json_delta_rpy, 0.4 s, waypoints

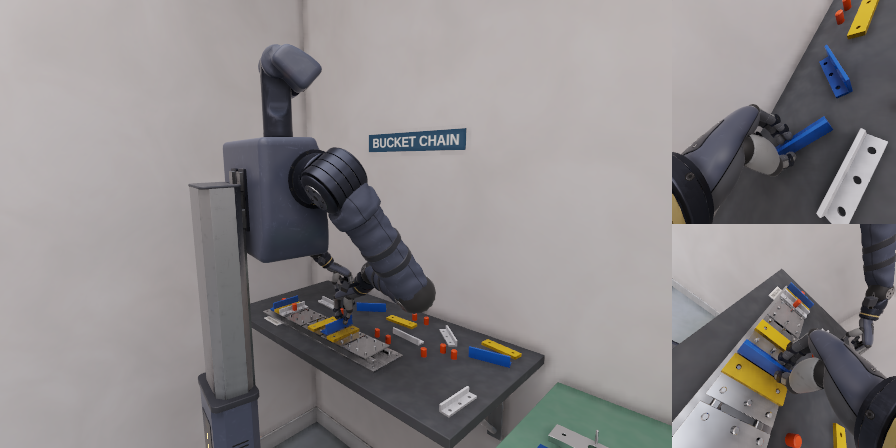R 319 159 68, -1 7 -100, -23 97 8, 0, tips 15 39 124, 23 55 125, 6 54 126, -10 42 56, -22 42 51. L 515 471 32, 5 -1 -100, -90 44 -5, 19, tips 15 -30 124, 24 -63 125, 6 -64 125, -10 -40 66, -21 -39 60. Base. Camera -323 -890 617, 50 85 -18, 86 -51 -2

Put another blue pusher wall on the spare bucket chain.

{"right": {"position": {"x": 0.1, "y": 0.2, "z": -3.1}, "rotation": {"roll": -0.1, "pitch": 0.1, "yaw": 0.1}, "thumb": {"thumb_x": 2.9, "thumb_y": 24.2, "thumb_z": -10.7}, "index": {"index_x": -2.1, "index_y": -11.3, "index_z": -4.8}, "middle": {"middle_x": -1.0, "middle_y": -11.5, "middle_z": -6.0}, "ring": {"ring_x": -0.2, "ring_y": 0.2, "ring_z": -0.1}, "little": {"little_x": 0.7, "little_y": -0.9, "little_z": 0.4}}, "left": {"position": {"x": 0.5, "y": 0.2, "z": -1.1}, "thumb": {"thumb_x": -0.1, "thumb_y": -0.1, "thumb_z": 0.0}, "index": {"index_x": 0.1, "index_y": -0.3, "index_z": -0.8}, "middle": {"middle_x": 0.0, "middle_y": -0.4, "middle_z": 0.2}, "ring": {"ring_x": 0.0, "ring_y": 0.0, "ring_z": -0.3}, "little": {"little_x": 0.3, "little_y": 0.0, "little_z": 0.0}}, "base": {"forward": 0.2, "left": 0.0, "turn_left": 0.0}}
